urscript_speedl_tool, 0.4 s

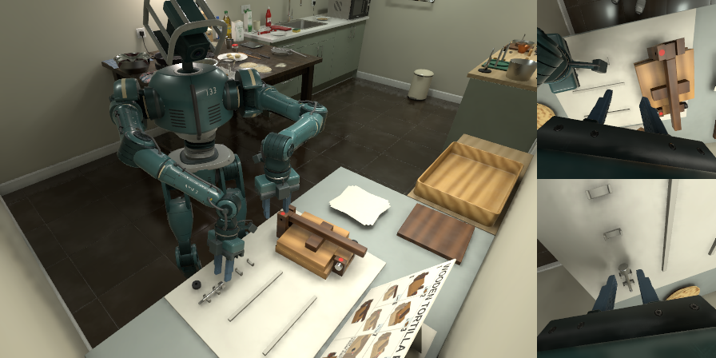R -128 763 578, -11 93 -36, 73 -17 -66, 35. L 26 594 664, 0 100 1, 92 0 40, 48. Base. Camera 824, 0 59 81, 100 -1 0

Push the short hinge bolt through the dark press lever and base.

speedl(in_tool([0.015, -0.009, 0.060, 0.00, 0.00, -0.02]), a=5) # right
rq_move(174) # right
speedl(in_tool([0.000, 0.000, 0.000, 0.00, 0.00, 0.00]), a=5) # left
rq_move(143) # left
set_base([0.000, 0.000, 0.000])
